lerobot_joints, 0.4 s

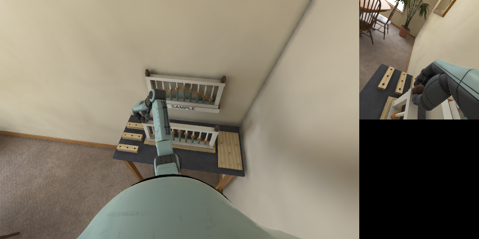R joints -1 30 80 30 -87 -51, 702 122 1061, -1 0 -100, 55 83 0, 21, tips 19 35 148, 32 75 150, 7 76 149, -14 52 68. Torso joints 830. Base. Head -9 53. Camera 104 -12 1803, 60 -10 -79, -16 -99 0
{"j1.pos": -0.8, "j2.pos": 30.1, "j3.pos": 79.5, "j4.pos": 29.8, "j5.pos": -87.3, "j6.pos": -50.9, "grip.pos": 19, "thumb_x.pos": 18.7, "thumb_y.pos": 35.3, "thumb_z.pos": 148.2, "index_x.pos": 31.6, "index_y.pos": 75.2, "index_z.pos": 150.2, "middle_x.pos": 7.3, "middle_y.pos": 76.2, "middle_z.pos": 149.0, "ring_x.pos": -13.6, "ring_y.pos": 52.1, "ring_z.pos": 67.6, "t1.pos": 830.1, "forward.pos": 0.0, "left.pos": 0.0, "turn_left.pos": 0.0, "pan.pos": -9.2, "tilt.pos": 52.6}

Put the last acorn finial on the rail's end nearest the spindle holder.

{"j1.pos": -6.1, "j2.pos": 22.8, "j3.pos": 91.4, "j4.pos": 10.4, "j5.pos": -78.4, "j6.pos": -15.6, "grip.pos": 6, "thumb_x.pos": 20.2, "thumb_y.pos": 48.7, "thumb_z.pos": 144.5, "index_x.pos": 29.6, "index_y.pos": 65.4, "index_z.pos": 147.3, "middle_x.pos": 7.4, "middle_y.pos": 71.5, "middle_z.pos": 147.4, "ring_x.pos": -13.6, "ring_y.pos": 52.2, "ring_z.pos": 67.6, "t1.pos": 830.2, "forward.pos": -0.1, "left.pos": 0.0, "turn_left.pos": 0.0, "pan.pos": -9.1, "tilt.pos": 52.6}
